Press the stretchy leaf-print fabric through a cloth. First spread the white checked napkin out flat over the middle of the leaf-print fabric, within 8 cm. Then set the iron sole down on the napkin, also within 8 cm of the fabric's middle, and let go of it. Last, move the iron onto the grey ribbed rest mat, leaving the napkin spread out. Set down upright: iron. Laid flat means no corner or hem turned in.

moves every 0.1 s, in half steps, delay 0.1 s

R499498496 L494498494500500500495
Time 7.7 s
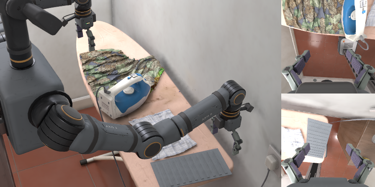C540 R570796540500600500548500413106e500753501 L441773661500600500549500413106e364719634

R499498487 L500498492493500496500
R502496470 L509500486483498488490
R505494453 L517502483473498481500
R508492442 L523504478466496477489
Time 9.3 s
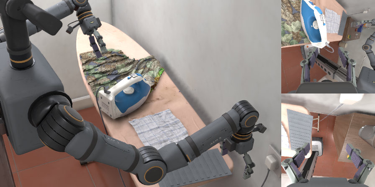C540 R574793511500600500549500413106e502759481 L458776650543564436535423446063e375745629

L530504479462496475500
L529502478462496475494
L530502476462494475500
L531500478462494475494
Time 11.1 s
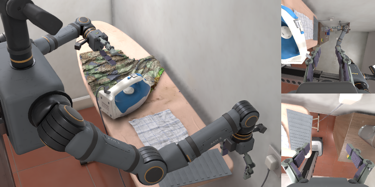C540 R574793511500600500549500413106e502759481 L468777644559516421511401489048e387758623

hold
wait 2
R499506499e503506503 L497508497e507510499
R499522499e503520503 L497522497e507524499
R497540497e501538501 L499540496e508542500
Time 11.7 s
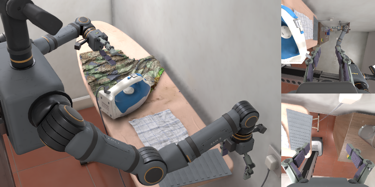C540 R574793511500600500549500413106e502760481 L468778644559516421511401488048e387759623

R499556499e500550503 L500556497e510554499
R499564499e500556503 L500562497e511558497
R500560497e500554503 L499560499e510558499
R497558497e501554501 L497556497e507556499
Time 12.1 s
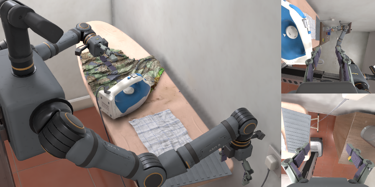C540 R574803511500600500549500413106e502769481 L468788644559516421511401489048e388768623

R497552497e501552501 L497550497e506554500
R497552497e501552501 L499550496e506554500
R499550499e503550503 L499548496e506554500
R500550497e503550503 L500550497e506554500
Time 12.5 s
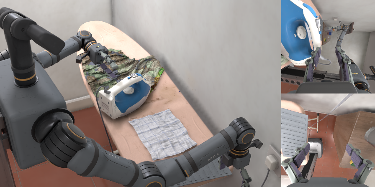C540 R574812511500600500549500413106e502778481 L468797644559516421511401489048e388777623

R500548497e503550503 L500548497e504554501
R499538499e506548503 L497538497e500550503
R497522497 L497522497
hold
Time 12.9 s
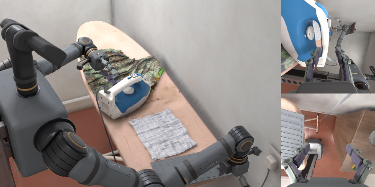C540 R574820511500600500549500413106e502786481 L468805644559516421511401489048e387785623

hold
hold
hold
hold
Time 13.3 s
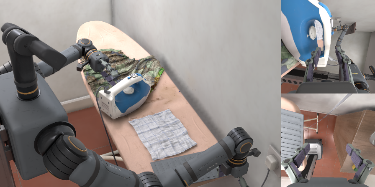C540 R574820511500600500549500413106e502787481 L468805644559516421511401489048e387785623

hold
L513502504499500499500
L528504506
L542508495497502497500
L550510477
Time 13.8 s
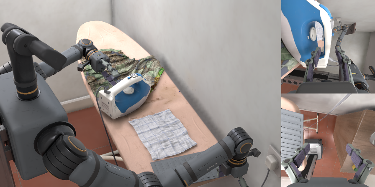C540 R574820511500600500549500413106e502787481 L471806645559515420510401489048e393786623

L549510458
L543508450
L535506450
L527504457
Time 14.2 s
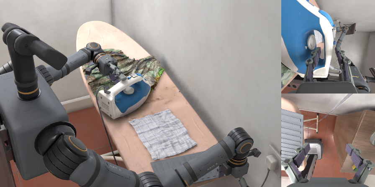C540 R574820511500600500549500413106e502787481 L479808639558514420510401490048e396790620

L517502472
hold
hold
L497498497500500500460
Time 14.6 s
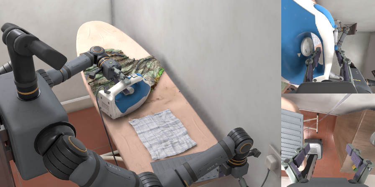C540 R574821511500600500549500413106e502787481 L482809635558514420510401490048e396791619

R499498499 L497498497500500500460
L497498497500500500460
hold
L500498497500500500461
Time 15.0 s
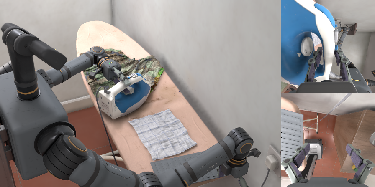C540 R574820511500600500549500413106e502787481 L482808634558514420509401490027e396791619

hold
hold
hold
hold
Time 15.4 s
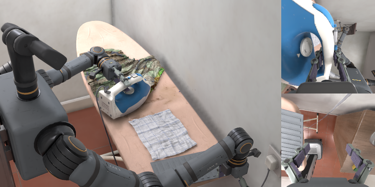C540 R574820511500600500549500413106e502787481 L482808634558513420509401490026e396791619

L497500497501500501500
hold
hold
hold
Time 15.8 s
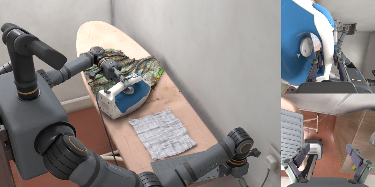C540 R574821511500600500549500413106e502787481 L482808634558513420509401490026e396791619

L499486499
L497470497
L502450493
L507434482
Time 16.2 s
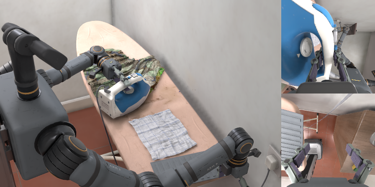C540 R575821511500600500549500413106e502787481 L482806634558514420510401490026e394791619

L520438458501506499500
L535454430501510499500
L554474406499514499500
L564486391500516500500
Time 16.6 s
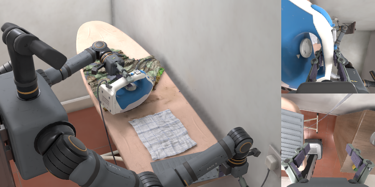C540 R574820511500600500549500413106e502787481 L487799626555514418509401489025e396792617

L568492383500516500500
L568492381501516499500
L568492381501516499500
L568492381501518499500
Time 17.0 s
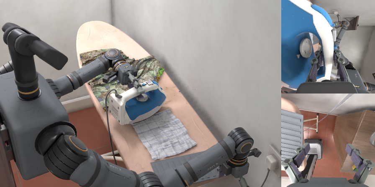C540 R574821511500600500549500413106e502787481 L499798607547513413508401489025e407799608

L569492379500518500500
L569492379501516499500
L569494379501516501500
L568494381503516500500
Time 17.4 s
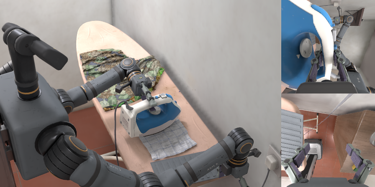C540 R575821511500600500549500413106e502787481 L511798587538513408507401488025e420801596

L568494381501516501500
L569492382501516499500
L568492381500516500500
L567494382501518499500
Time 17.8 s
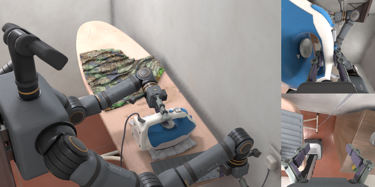C540 R575821510500600500549500413106e502787481 L523799568529513405506401488025e434799584

L564496385503516500500
L561502393503514500500
L552506405501512501500
L545512417500512500500
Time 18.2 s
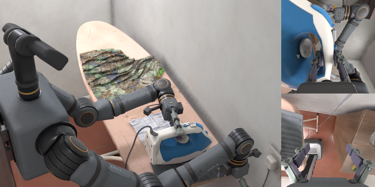C540 R575821510500600500549500413106e502787481 L534800550520513403504401487025e445791576

L535512435
L523510452503506500500
L510504473503504500500
L502498487
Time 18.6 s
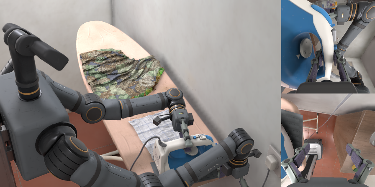C540 R575821510500600500549500413106e502787481 L539803541516514402504401487025e452784574

hold
hold
hold
hold
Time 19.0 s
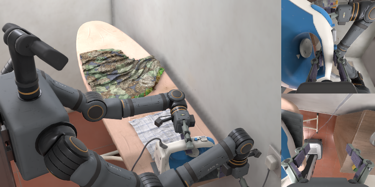C540 R575821510500600500549500413106e502787481 L539803541515514402504401487025e452783574

hold
L493492501
L491490503
hold
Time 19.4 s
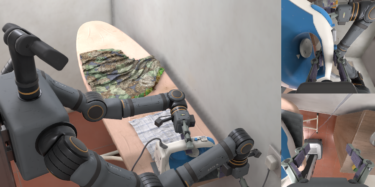C540 R575821510500600500549500413106e502787481 L539802541515514402504401487025e452784574

hold
hold
hold
hold
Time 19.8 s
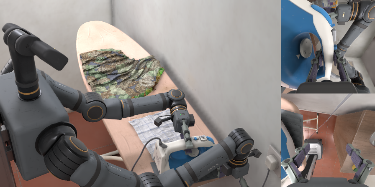C540 R575821510500600500549500413106e502787481 L539802541515514402504401487025e452784574

hold
hold
hold
L494506500
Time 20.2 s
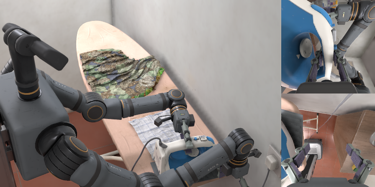C540 R575821510500600500549500413106e502787481 L539802541515514402504401487025e452784574

L494516500
L493524501
L494524500500498500521
L494514500
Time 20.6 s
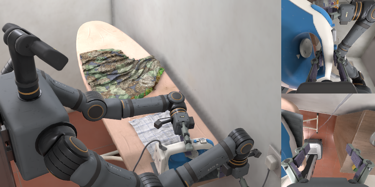C540 R575821510500600500549500413106e502787481 L539806541515513402503401487025e452783575

L494508500
hold
hold
hold
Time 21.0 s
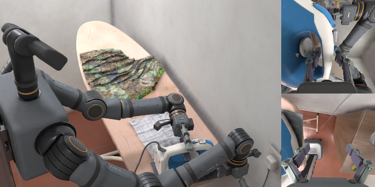C540 R574821510500600500549500413106e502787481 L539807541516513402504401487047e452783575

hold
hold
hold
hold
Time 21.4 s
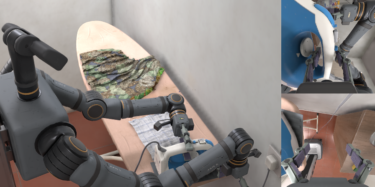C540 R574821510500600500549500413106e502787481 L539807541516514402504401487047e452783575

hold
hold
hold
hold
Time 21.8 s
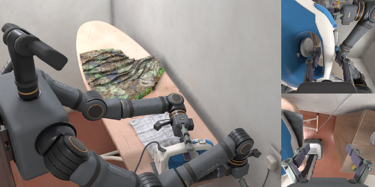C540 R574821510500600500549500413106e502787481 L539807541516514402504401487047e452783575

hold
hold
hold
hold
